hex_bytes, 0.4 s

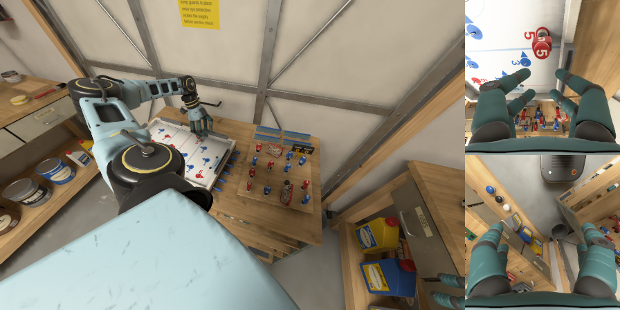R 367 311 -58, 0 100 0, -60 0 80, 112, tips 19 -66 131, 19 66 131, -19 66 131, -19 -66 131. L -130 498 561, 26 96 -14, 44 1 90, 35, tips 18 26 130, 19 -25 131, -19 -19 130, -19 19 130. Base. Head 53 50. Camera 601, 0 77 64, 100 0 0

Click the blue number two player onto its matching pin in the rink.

7FF7FB80180080080000080080080080080080080080080080080080028D8219188098F6A3BB488008008008008008008007F2808800810806800800800800800
